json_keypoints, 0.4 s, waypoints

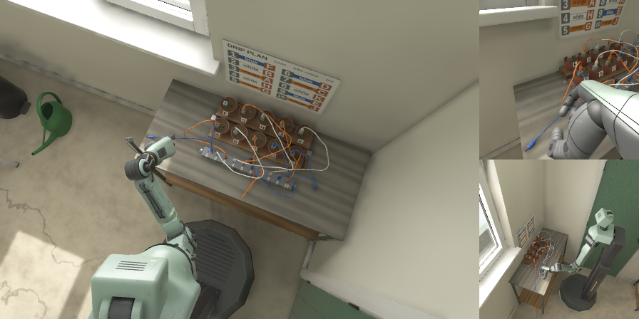R 475 333 146, 25 52 -81, 72 -66 -21, 13, tips 22 34 128, 23 79 130, 8 53 89, -13 48 79. Base. Camera 212 -150 1519, 23 10 -97, 38 -93 0
{"arm": {"points": [445.2, 270.0, 244.1, 462.9, 343.9, 149.8, 486.9, 321.9, 142.9], "thumb": [21.7, 33.5, 128.4], "index": [23.4, 79.1, 130.1], "middle": [8.1, 52.8, 89.3], "ring": [-13.2, 48.3, 79.5]}, "base": [0.0, 0.0, 0.000]}

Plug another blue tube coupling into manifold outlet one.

{"arm": {"points": [481.0, 322.5, 209.3, 469.0, 387.5, 107.7, 500.8, 378.6, 103.7], "thumb": [21.7, 33.6, 128.4], "index": [23.4, 79.0, 130.0], "middle": [8.1, 52.8, 89.4], "ring": [-13.3, 49.0, 78.9]}}
